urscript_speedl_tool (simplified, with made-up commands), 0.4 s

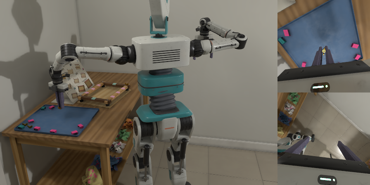R 468 546 2025, 0 100 0, 97 0 25, 128. L -538 762 1673, -1 100 0, 88 1 -48, 13. Base. Camera 1623, -1 38 93, 100 3 0

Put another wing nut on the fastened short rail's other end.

right: speedl(in_tool([0.000, 0.000, 0.000, 0.00, 0.00, 0.00]), a=5)
right: rq_move(0)
left: speedl(in_tool([0.098, -0.006, -0.019, 0.00, -0.01, -0.07]), a=5)
left: rq_move(255)
set_base([0.000, 0.000, 0.000])
